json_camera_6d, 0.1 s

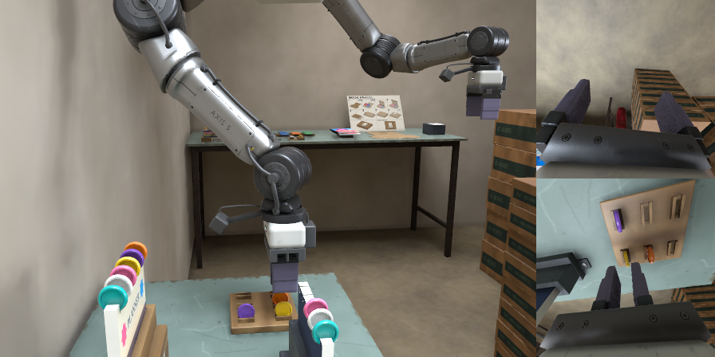R 25 161 727, 1 98 21, -10 -20 97, 19. L 538 -165 1163, 1 98 21, 9 -21 97, 94. Base. Camera 387, -1 -98 -21
{"right": {"position": [0.025, 0.161, 0.727], "rotation": [-0.995, 0.031, -0.094, -0.098, -0.203, 0.974], "gripper": 0.019}, "left": {"position": [0.538, -0.165, 1.163], "rotation": [-0.996, -0.012, 0.085, 0.085, -0.208, 0.974], "gripper": 0.094}, "base": [0.000, 0.000, 0.000]}

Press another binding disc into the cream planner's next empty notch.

{"right": {"position": [0.025, 0.191, 0.733], "rotation": [-0.995, 0.031, -0.094, -0.099, -0.205, 0.974], "gripper": 0.019}, "left": {"position": [0.538, -0.165, 1.163], "rotation": [-0.996, -0.011, 0.085, 0.085, -0.208, 0.974], "gripper": 0.094}, "base": [0.000, 0.000, 0.000]}
